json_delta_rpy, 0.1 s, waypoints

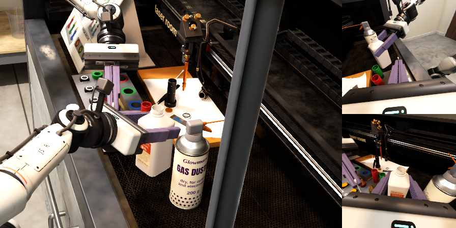R 569 63 106, 64 67 -37, 72 -69 0, 60. L 454 131 91, 14 -88 -45, -99 -16 0, 1. Base. Camera 559 -793 726, 2 82 -57, 100 3 8

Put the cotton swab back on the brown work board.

{"right": {"position": {"x": 0.1, "y": 0.4, "z": 0.4}, "rotation": {"roll": 0.0, "pitch": 0.2, "yaw": 0.0}, "grip": 0.38}, "left": {"position": {"x": 0.4, "y": 0.0, "z": 3.4}, "grip": 0.00}, "base": {"forward": -0.4, "left": 0.0, "turn_left": 0.0}}
